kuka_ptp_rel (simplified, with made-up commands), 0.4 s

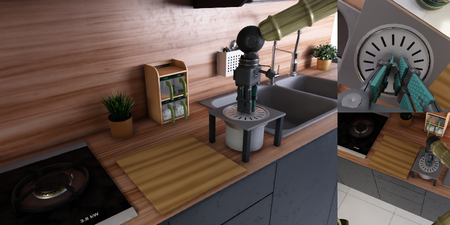R joints 139 41 28 100 -56 -65 34, 753 -354 150, 0 0 -100, 5 100 0, 14. Torso joints 638. Camera 370 449 507, 63 -67 -39, -74 -67 -6

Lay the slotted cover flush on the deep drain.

PTP_REL {A1 -0.12, A2 0.03, A3 -0.05, A4 -0.06, A5 -0.02, A6 0.10, A7 -0.10}
GRIP(42.1)
